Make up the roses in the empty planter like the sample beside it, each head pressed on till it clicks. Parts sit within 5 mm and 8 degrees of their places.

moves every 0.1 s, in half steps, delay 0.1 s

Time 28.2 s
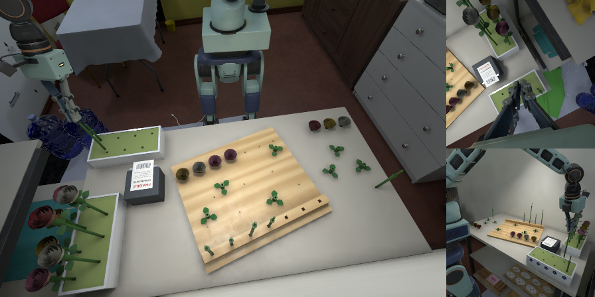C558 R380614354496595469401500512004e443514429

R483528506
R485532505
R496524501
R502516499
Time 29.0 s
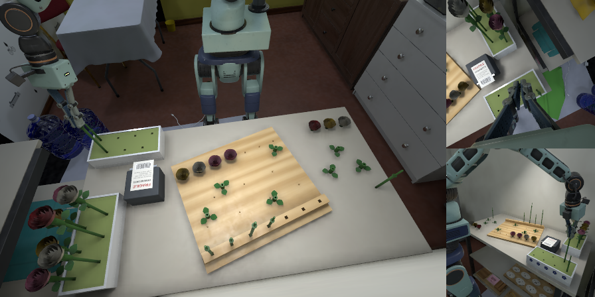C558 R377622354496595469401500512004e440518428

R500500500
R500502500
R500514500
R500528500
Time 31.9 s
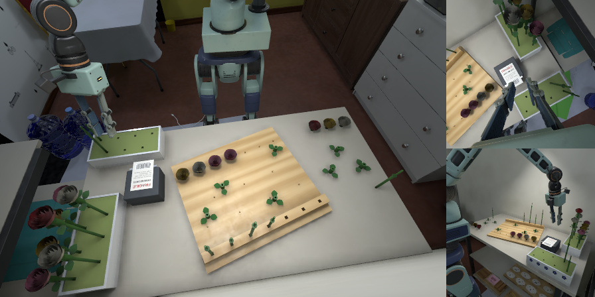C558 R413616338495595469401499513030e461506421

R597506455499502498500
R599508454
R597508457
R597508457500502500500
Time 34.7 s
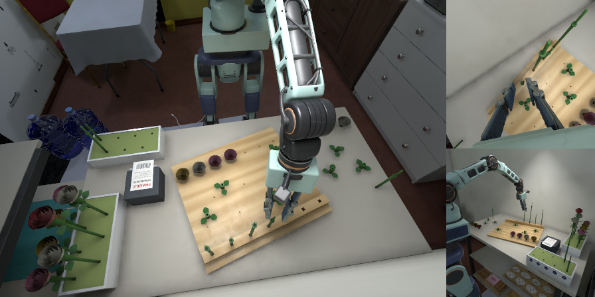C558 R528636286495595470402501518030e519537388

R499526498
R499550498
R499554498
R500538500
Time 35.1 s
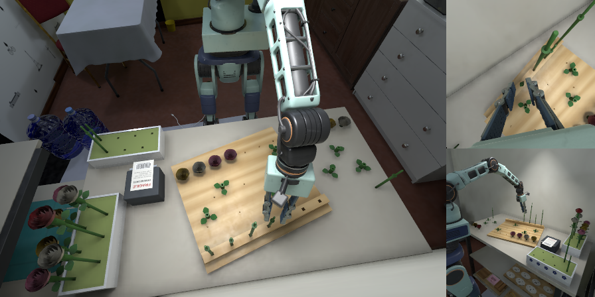C558 R528643286495595470402500518030e519540386

R500524500
R500516500
hold
hold
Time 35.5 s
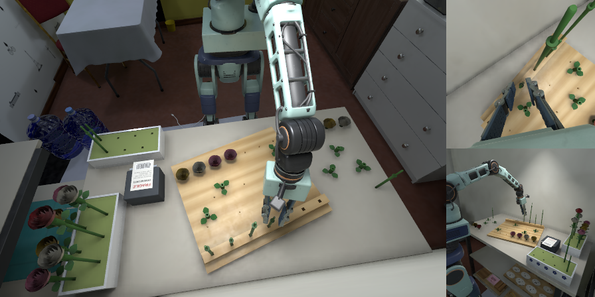C558 R528647286495595470402501518030e519544385

hold
hold
R500500500500500500470
hold
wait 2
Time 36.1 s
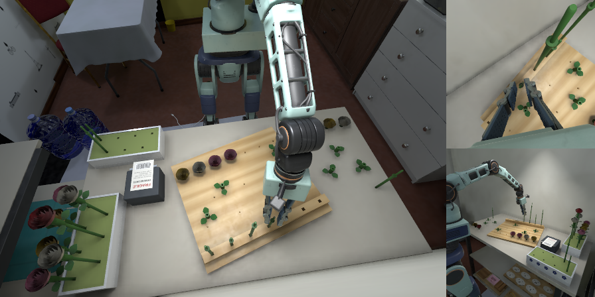C558 R528647286495595470402501518017e519544385

hold
hold
hold
hold
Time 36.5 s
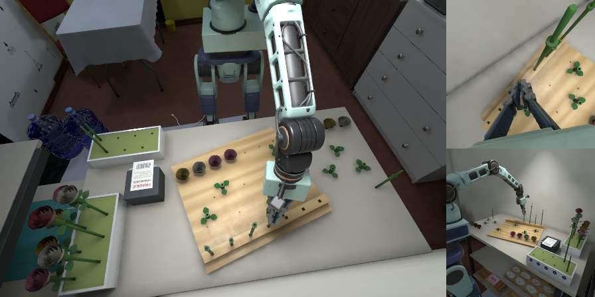C558 R528647286495595470402501518004e519544385

R500496500
R500476500
R496450501
R484430510
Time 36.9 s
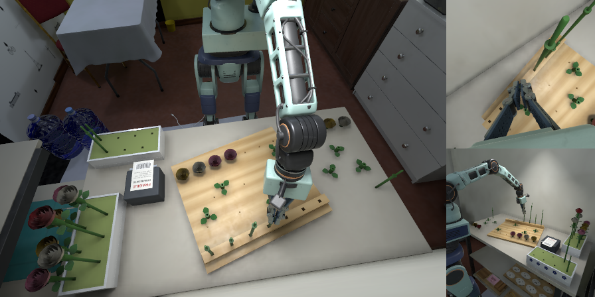C558 R528642286495595469402501518004e519540386

R467426520
R442442534
R421464548
R412480553502502499500
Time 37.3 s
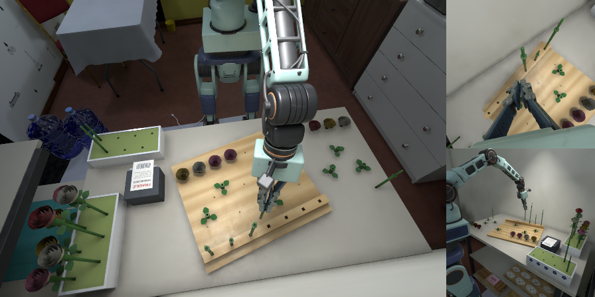C558 R516629293495595469402501518004e512525393

R410486553502504499500
R408490554501504502500
R410492553501504502500
R408492554
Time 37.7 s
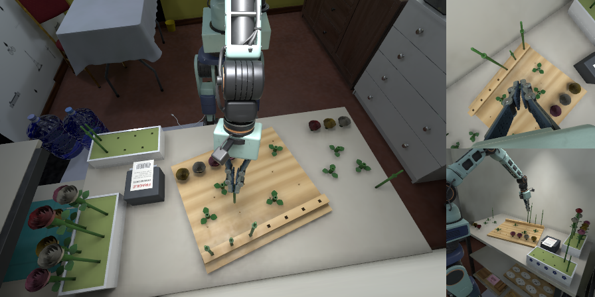C558 R499627303494595469402501520004e505516398

R408492554502504499500
R407492556
R409494556501504502500
R408494554501504502500
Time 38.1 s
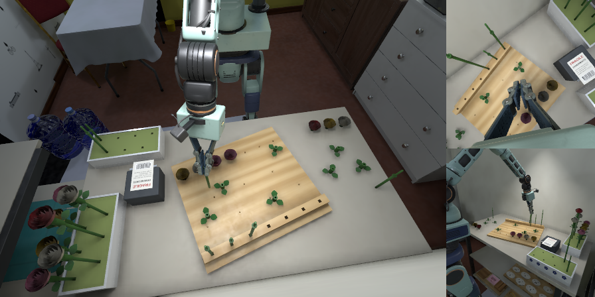C558 R478625315494595469403501523004e495508405

R410494553500504500500
R410492553500504500500
R406492555
R409494556502504499500
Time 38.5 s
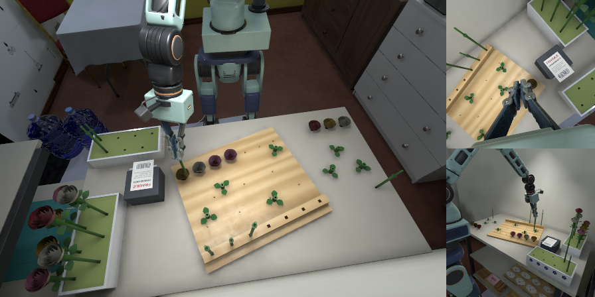C558 R458624327492595469403500526004e485503413

R408494554502504499500
R407494556501504502500
R408492554501504502500
R409492556500504500500
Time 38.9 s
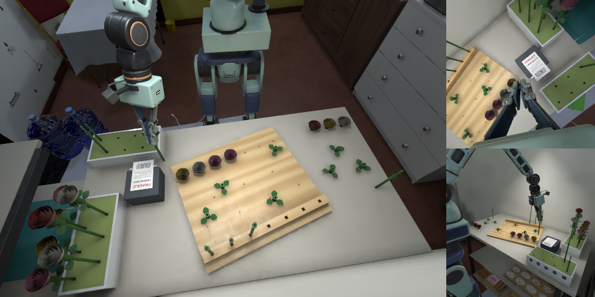C558 R436622341491595469404500529004e473500422

R406494555500504500500
R407494556500504500500
R408494554500504500500
R408496554501504502500
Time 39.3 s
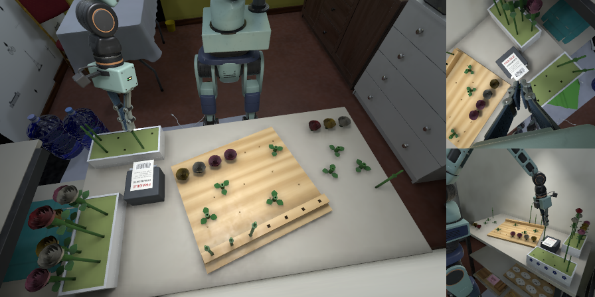C558 R416621353490595469405501531004e463500429

R409498556501504502500
R407498556
R411504555500502500500
R417516549
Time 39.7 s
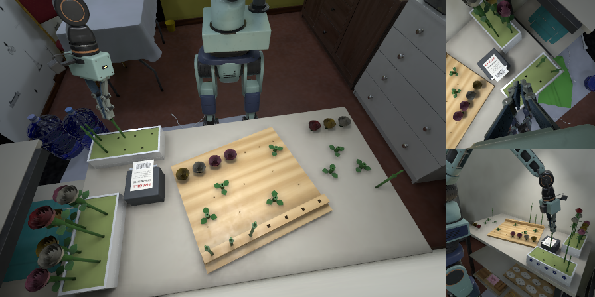C558 R398620363489595470406500533004e456502433

R431528540
R460536524
R486538509
R498526501501502502500
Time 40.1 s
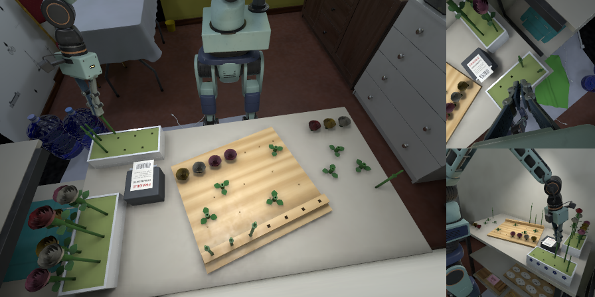C558 R386627370490595470406500533004e447507436

hold
hold
hold
R492514507
R485528513
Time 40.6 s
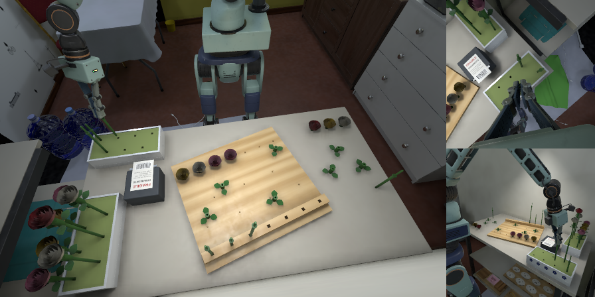C558 R386629370489595470406500534004e446508435

R487530511
R495524504
R500518500
R502514499
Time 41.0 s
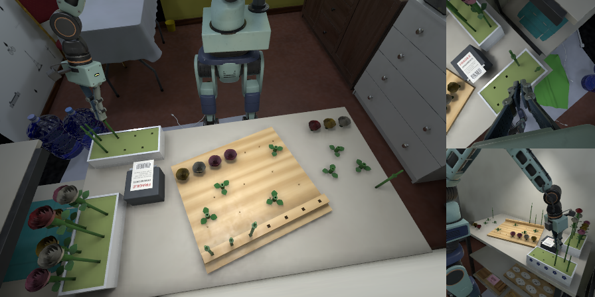C558 R384635372489595470406500534004e442511434

R500508500
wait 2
R500500500
R500502500
R500514500
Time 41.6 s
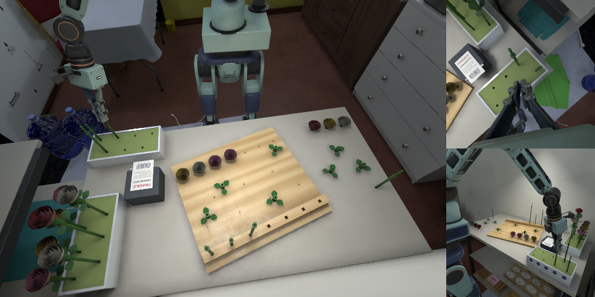C558 R384637372489595470406500534004e441512434

R500526500
R500532500
R500530500
R500522500
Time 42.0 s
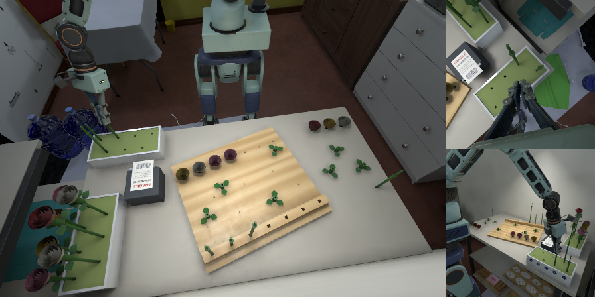C558 R384642372489595470406500534004e439514433

R500514500
hold
hold
hold
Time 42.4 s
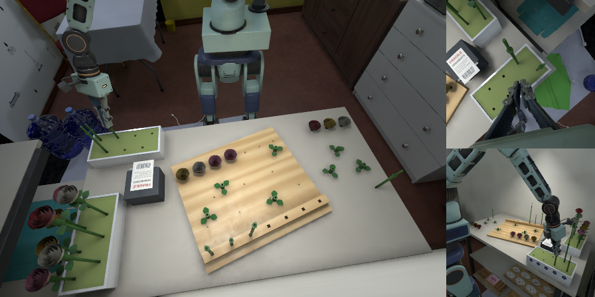C558 R384645372489595470406500534004e438516433

hold
R500500500501500497514
hold
R500500500500500500500
hold
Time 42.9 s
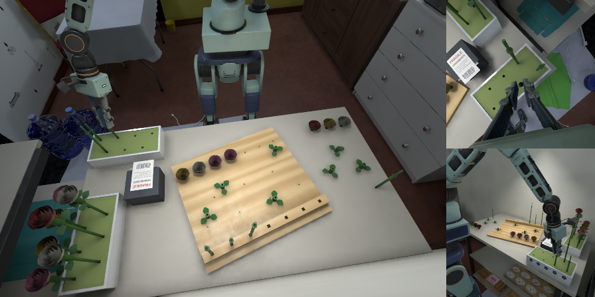C558 R384645372490595471406500534020e438517433

R500496500
R500476500
R501452497500500500521
R515432489
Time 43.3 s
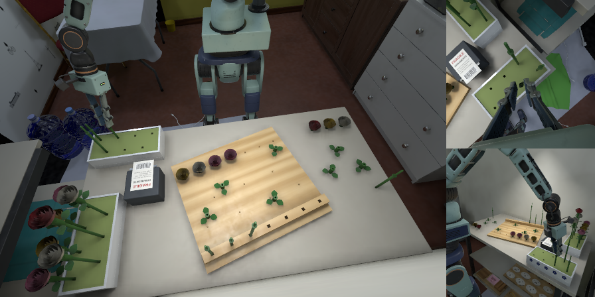C558 R384640372489595470406500534020e440514434

R530426477
R554438459
R571456447
R580468442500498500500
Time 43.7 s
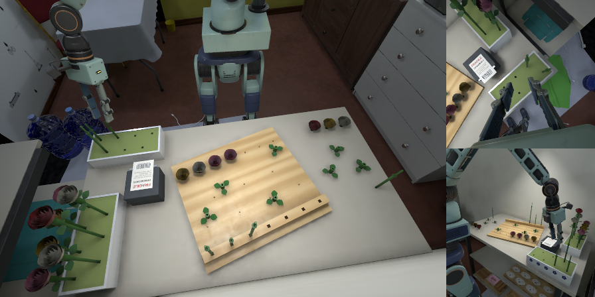C558 R395626364489595470406500534041e451505432

R581472439498498501500
R583476439498498501500
R585480438498498501500
R580480437496498501500
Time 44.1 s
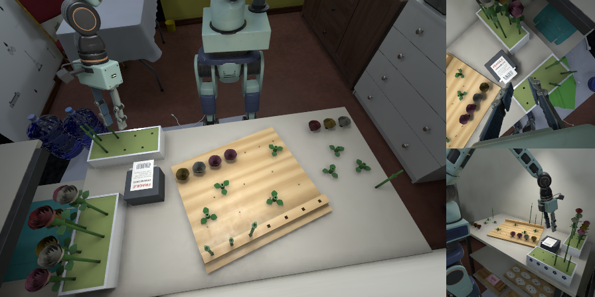C558 R411621352489594469406500533041e460502428

R581480439
R585480438497498499500
R585480438498498501500
R581480439498498501500
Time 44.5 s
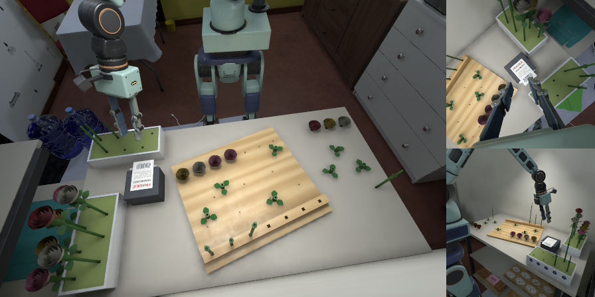C558 R429617339489594467405500532041e470500424

R583478439496498501500
R583480439
R584480436498498501500
R583482439497498499500
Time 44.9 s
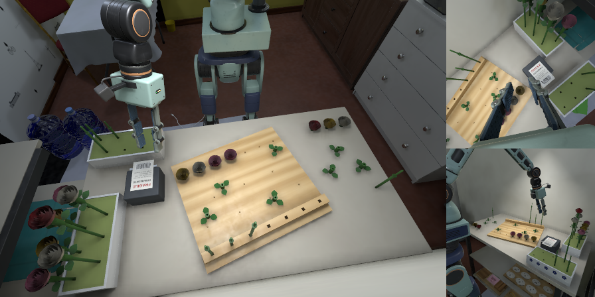C558 R447612326489593465405500531041e480500419

R585480438496498499500
R581478439496498501500
R581480439
R583482439496498501500
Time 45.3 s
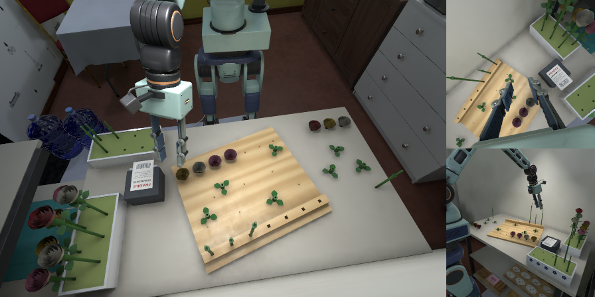C558 R465608312489592464404500529041e489502414

R583480439
R583480440496498499500
R583480439
R582482437498498501500
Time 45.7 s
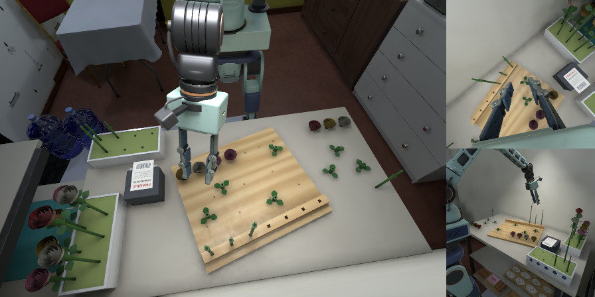C558 R483604299489592461404500528041e498507407

R583484439496498501500
R583486439
R581490441
R574504444498498501500
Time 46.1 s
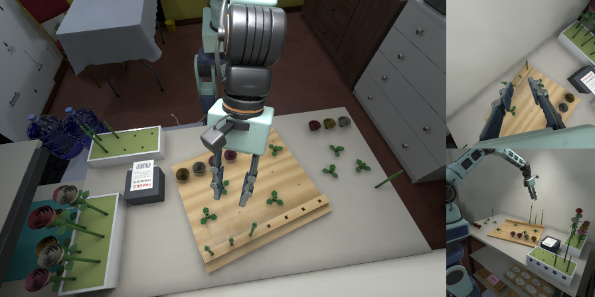C558 R501600285489591460404500527041e506515399

R566518451
R539532470
R515536489
R499524498
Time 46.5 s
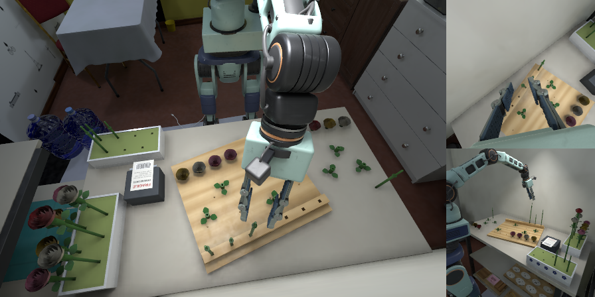C558 R513605277489591460404500527041e512528391

hold
hold
hold
hold
R499526498
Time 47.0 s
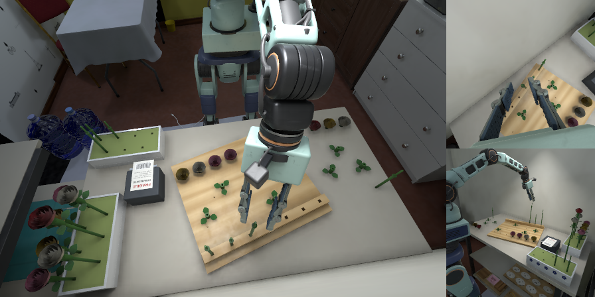C558 R513607277489591460404500526041e513529391

R499550498
R499552498
R499538498
R500524500
